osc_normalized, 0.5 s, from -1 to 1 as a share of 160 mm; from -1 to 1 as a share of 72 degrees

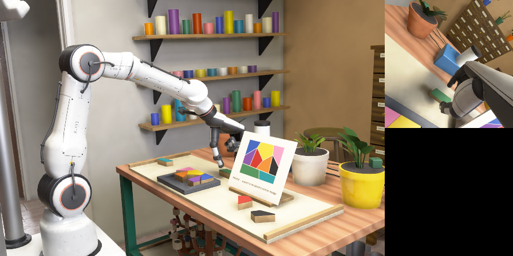R 671 35 77, 0 -15 -99, 100 1 0, 31, tips 21 30 176, 21 104 178, 9 62 105, -14 57 94, -30 56 84. Base. Camera -204 -1054 483, 54 82 -20, 83 -56 -4

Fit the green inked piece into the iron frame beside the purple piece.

[-0.009, -0.010, -0.058, 0.000, 0.000, 0.000, 0.65, 0.000, 0.029, 0.000, -0.001, -0.032, -0.004, 0.000, 0.000, 0.000, 0.000, 0.000, 0.000, 0.000, 0.000, 0.000, 0.000, 0.000, 0.000]
